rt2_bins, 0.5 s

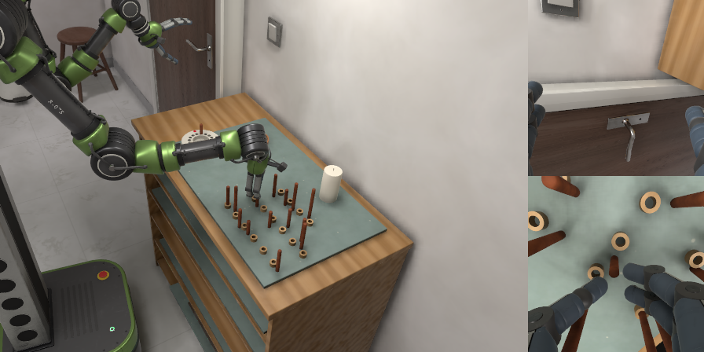R 646 -272 936, 0 0 -100, -62 -79 0, 14, tips 0 -16 145, 12 15 147, -12 15 147. L 576 326 1161, 91 19 -38, -37 -8 -93, 126, tips 0 75 145, 12 -74 147, -12 -74 147. Base. Camera 229 -1209 1825, 33 70 -63, 93 -37 6

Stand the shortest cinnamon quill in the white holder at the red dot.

0 128 130 118 130 128 128 229 128 129 128 128 127 127 128 128 128 128 128 128 128 128 128 0 128 128 128 128 128 128 128 128 128 128 128 128
